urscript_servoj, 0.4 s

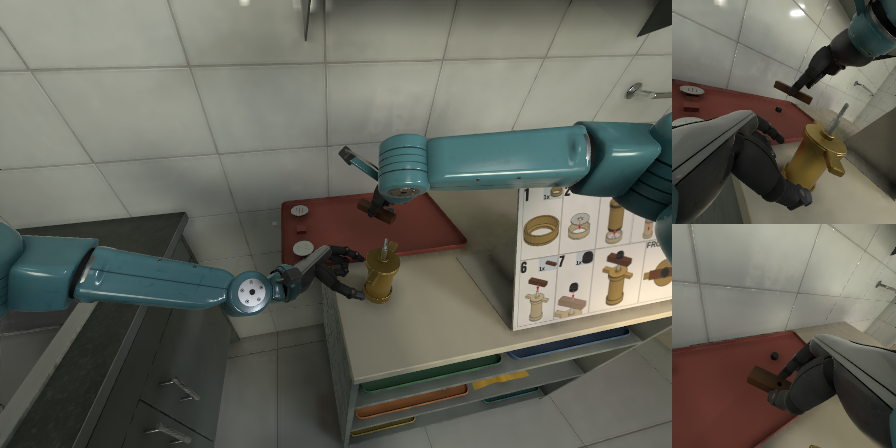R joints 115 38 -104 110 55 -86 136, 597 -181 133, 32 25 -91, 61 -79 0, 8, tips 15 30 124, 15 62 125, 6 44 63. L joints 102 19 -124 103 143 24 24, 484 -115 56, -22 -88 -42, -97 25 -1, 52, tips 15 -1 124, 15 -93 125, 6 -43 74. Torso joints 232. Base. Head -10 40. Camera 183 -15 456, 75 -13 -64, -17 -98 0
servoj([2.0070, 0.6630, -1.8189, 1.9189, 0.9666, -1.5072, 2.3678]) # right
rq_move(234) # right
set_thumb([0.015, 0.030, 0.124]) # right
set_index([0.015, 0.062, 0.125]) # right
set_middle([0.006, 0.044, 0.063]) # right
servoj([1.7809, 0.3339, -2.1649, 1.7990, 2.4884, 0.4104, 0.4106]) # left
rq_move(117) # left
set_thumb([0.015, -0.001, 0.124]) # left
set_index([0.015, -0.093, 0.125]) # left
set_middle([0.006, -0.043, 0.074]) # left
set_torso([0.232])
set_base([0.000, 0.000, 0.0000])
set_head([-0.1749, 0.6987])

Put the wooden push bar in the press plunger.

servoj([2.0852, 0.8293, -1.7932, 2.0717, 1.0157, -1.3344, 2.0835]) # right
rq_move(255) # right
set_thumb([0.016, 0.040, 0.121]) # right
set_index([0.017, 0.052, 0.123]) # right
servoj([1.7798, 0.3329, -2.1657, 1.7984, 2.4888, 0.4116, 0.4099]) # left
rq_move(116) # left
set_middle([0.006, -0.043, 0.075]) # left
